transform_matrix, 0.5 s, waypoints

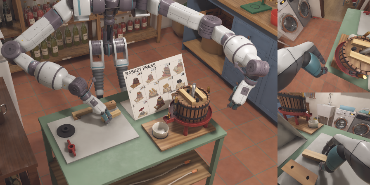R 572 -129 38, -16 34 -93, 91 41 0, 37, tips 22 28 153, 30 86 154, 6 85 155. L 820 511 246, -53 -3 -85, -76 47 45, 3, tips 21 -41 153, 24 -76 155, 9 -54 93. Base. Camera 2112 -333 1449, -76 20 -62, 23 97 3
right matrix: -0.381 0.911 -0.160 0.572 0.843 0.413 0.344 -0.129 0.379 -0.004 -0.925 0.038; gripper: 0.037; thumb: 0.022 0.028 0.153; index: 0.030 0.086 0.154; middle: 0.006 0.085 0.155
left matrix: -0.385 -0.758 -0.526 0.820 -0.882 0.469 -0.031 0.511 0.271 0.452 -0.850 0.246; gripper: 0.003; thumb: 0.021 -0.041 0.153; index: 0.024 -0.076 0.155; middle: 0.009 -0.054 0.093
base: 0.000 0.000 0.000

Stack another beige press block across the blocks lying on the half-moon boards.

right matrix: -0.381 0.911 -0.158 0.572 0.844 0.413 0.343 -0.128 0.378 -0.003 -0.926 0.037; gripper: 0.022; thumb: 0.022 0.035 0.153; index: 0.030 0.078 0.154; middle: 0.006 0.075 0.155
left gripper: 0.004; middle: 0.009 -0.055 0.092
